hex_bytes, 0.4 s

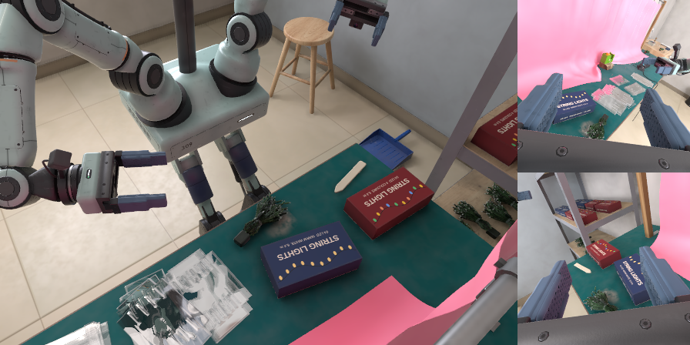R -168 490 413, 99 8 15, 14 11 -98, 77. L 206 399 753, -34 10 -94, -93 -17 32, 87. Camera 777, 0 75 66, 100 0 0

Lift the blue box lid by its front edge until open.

693942B275806A79EB6AB6877F49648EA4DD8462B9
